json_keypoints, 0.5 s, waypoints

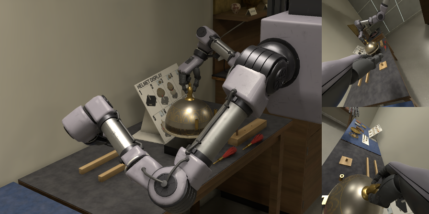R 641 -339 1064, 0 -1 -100, 49 87 -1, 12, tips 15 27 124, 22 65 126, 5 44 75, -11 40 66, -27 38 59. L 459 310 1045, 6 -18 -98, -25 95 -19, 42, tips 69 -88 86, 30 -140 101, 5 -149 106, -20 -141 101, -44 -119 89. Base. Camera -460 1214 1674, 59 -73 -34, -78 -62 -3
{"right": {"points": [640.8, -338.0, 1184.0, 632.9, -352.8, 1064.1, 648.5, -324.7, 1063.9], "thumb": [15.2, 27.5, 124.3], "index": [22.1, 65.5, 125.8], "middle": [5.0, 43.8, 74.5], "ring": [-11.3, 40.2, 66.4], "little": [-27.1, 37.9, 59.3]}, "left": {"points": [451.9, 331.8, 1162.4, 451.2, 339.8, 1038.7, 466.9, 281.2, 1050.3], "thumb": [69.1, -88.0, 86.3], "index": [29.9, -140.2, 100.9], "middle": [5.0, -149.4, 106.4], "ring": [-19.7, -140.9, 101.4], "little": [-43.6, -119.2, 88.6]}, "base": [0.0, 0.0, 0.000]}

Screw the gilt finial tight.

{"right": {"points": [640.4, -338.6, 1183.0, 629.9, -338.8, 1063.0, 649.9, -339.0, 1062.9], "thumb": [17.0, 48.8, 117.3], "index": [20.0, 43.8, 117.7], "middle": [5.0, 43.8, 71.5], "ring": [-11.3, 40.2, 63.4], "little": [-27.1, 37.9, 56.3]}, "left": {"points": [451.9, 331.9, 1162.4, 451.4, 339.7, 1038.8, 466.9, 281.5, 1050.2], "thumb": [69.2, -87.1, 86.9], "index": [29.9, -139.7, 101.3], "middle": [5.0, -148.9, 106.9], "ring": [-19.8, -140.7, 102.3], "little": [-43.5, -119.5, 87.8]}, "base": [-0.1, -0.6, -0.001]}
